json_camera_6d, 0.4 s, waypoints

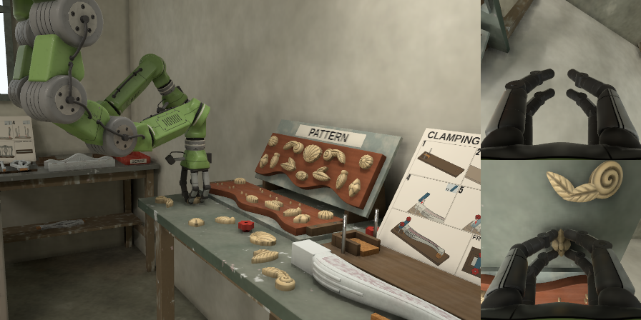R -137 114 1399, -2 98 17, -53 -16 83, 7, tips 19 -11 146, 18 12 146, -18 13 146, -18 -12 146. L -186 -134 1708, 44 72 53, -78 1 62, 19, tips 19 17 147, 18 -18 147, -18 -18 147, -18 17 147. Base. Camera 371, 2 -98 -17
{"right": {"position": [-0.137, 0.114, 1.399], "rotation": [-0.848, 0.073, -0.525, -0.529, -0.158, 0.834], "gripper": 0.007, "thumb": [0.019, -0.011, 0.146], "index": [0.018, 0.012, 0.146], "middle": [-0.018, 0.013, 0.146], "ring": [-0.018, -0.012, 0.146]}, "left": {"position": [-0.186, -0.134, 1.708], "rotation": [-0.446, 0.690, -0.570, -0.781, 0.011, 0.624], "gripper": 0.019, "thumb": [0.019, 0.017, 0.147], "index": [0.018, -0.018, 0.147], "middle": [-0.018, -0.018, 0.147], "ring": [-0.018, 0.017, 0.147]}, "base": [0.000, 0.000, 0.000]}

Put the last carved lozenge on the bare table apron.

{"right": {"position": [-0.120, 0.052, 1.411], "rotation": [-0.853, 0.074, -0.516, -0.521, -0.159, 0.838], "gripper": 0.000, "thumb": [0.018, 0.003, 0.140], "index": [0.018, -0.007, 0.137], "middle": [-0.018, -0.005, 0.137], "ring": [-0.018, 0.007, 0.137]}, "left": {"position": [-0.186, -0.134, 1.708], "rotation": [-0.446, 0.691, -0.569, -0.781, 0.010, 0.624], "gripper": 0.020, "thumb": [0.019, 0.018, 0.148], "index": [0.018, -0.018, 0.147], "middle": [-0.018, -0.017, 0.147], "ring": [-0.018, 0.017, 0.147]}, "base": [0.000, 0.000, 0.000]}
